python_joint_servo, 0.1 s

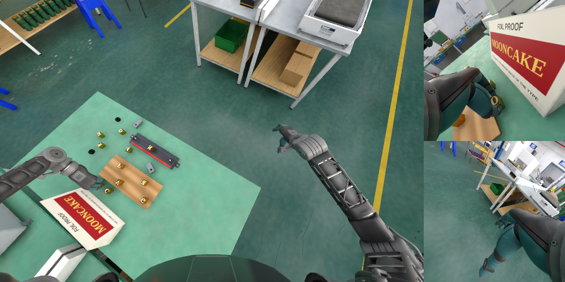R joints -4 50 -13 117 29 -63 33, 479 -330 900, 0 0 -100, 100 0 0, 96, tips 15 -12 123, 21 106 124, 4 106 125, -13 107 122. L joints 48 83 -90 76 119 -80 -148, 272 565 829, -2 0 -100, 63 77 -1, 11, tips 15 -27 124, 16 -62 125, 7 -44 68, -10 -40 60. Torso joints 427. Camera 216 0 1565, 36 0 -93, 0 -100 0
right.servo_j([-0.068, 0.880, -0.222, 2.050, 0.497, -1.094, 0.569])
right.gripper.move(0.096)
right.move_thumb(0.015, -0.012, 0.123)
right.move_index(0.021, 0.106, 0.124)
right.move_middle(0.004, 0.106, 0.125)
right.move_ring(-0.013, 0.107, 0.122)
left.servo_j([0.840, 1.443, -1.563, 1.330, 2.085, -1.395, -2.591])
left.gripper.move(0.011)
left.move_thumb(0.015, -0.027, 0.124)
left.move_index(0.016, -0.062, 0.125)
left.move_middle(0.007, -0.044, 0.068)
left.move_ring(-0.010, -0.040, 0.060)
torso.move(0.427)

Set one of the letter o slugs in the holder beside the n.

left.servo_j([0.863, 1.491, -1.538, 1.387, 2.074, -1.432, -2.560])
left.gripper.move(0.000)
left.move_thumb(0.017, -0.044, 0.119)
left.move_index(0.018, -0.045, 0.120)
left.move_middle(0.007, -0.044, 0.065)
left.move_ring(-0.010, -0.041, 0.058)
